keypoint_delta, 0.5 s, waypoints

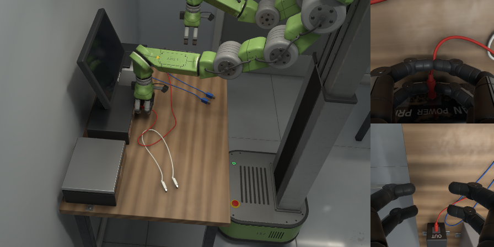R 77 959 1403, 0 100 0, -6 0 -100, 42, tips 18 -29 131, 18 29 131, -18 29 130, -18 -29 131. L -98 1064 1066, 2 100 0, -16 0 -99, 0, tips 19 7 131, 18 -5 131, -18 -11 129, -18 10 129. Base. Camera 1086, 4 73 68, 100 -6 0

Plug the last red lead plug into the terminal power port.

R498501500500500496501500505t500500500i500501499m500500500r500500500 L494499501499499500499499500t500485488i500522482m500521486r500480486
